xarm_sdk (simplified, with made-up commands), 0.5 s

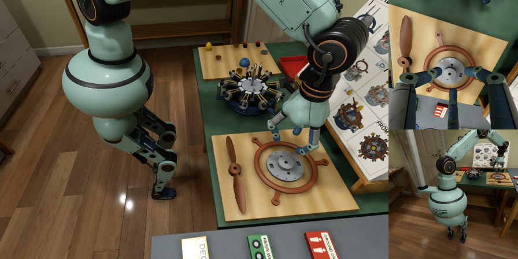R 453 -427 900, -1 2 -100, 97 -26 -2, 51, tips 0 -33 146, 29 17 147, -29 17 147. Base. Camera 194 -765 1342, 3 67 -74, 100 -8 -4
arm.set_servo_cartesian([452.7, -427.2, 899.6, -178.9, -1.2, 74.9])
arm.set_gripper_position(303)
arm.move_thumb(0.0, -33.1, 146.3)
arm.move_index(29.0, 16.8, 146.7)
arm.move_middle(-29.0, 16.6, 146.9)
base.move(0.0, 0.0, 0.0)

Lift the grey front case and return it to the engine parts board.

arm.set_servo_cartesian([455.1, -449.3, 864.8, -179.6, -0.3, 75.3])
arm.set_gripper_position(305)
arm.move_thumb(0.0, -33.2, 146.2)
arm.move_index(29.2, 17.1, 146.6)
arm.move_middle(-29.5, 16.8, 146.8)
base.move(0.0, -0.2, 0.0)
